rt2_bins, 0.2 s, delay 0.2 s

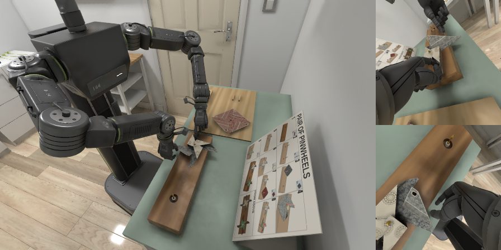R 442 -19 835, -7 57 -82, 9 -81 -58, 7, tips 13 25 105, 13 52 105, 5 37 62, -8 34 55, -18 33 50. L 452 167 810, 2 -4 -100, -48 88 -5, 0, tips 27 -66 80, 24 -92 102, 5 -34 54, -8 -31 49, -18 -31 46. Base. Camera 781 -376 1438, -43 60 -67, 84 54 -6

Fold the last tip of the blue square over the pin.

0 146 129 126 133 127 128 230 128 128 128 128 128 128 128 128 128 128 128 128 128 128 128 128 128 128 128 128 128 255 128 128 128 128 128 128 128 128 128 128 128 128 128 128 128 128 128 128
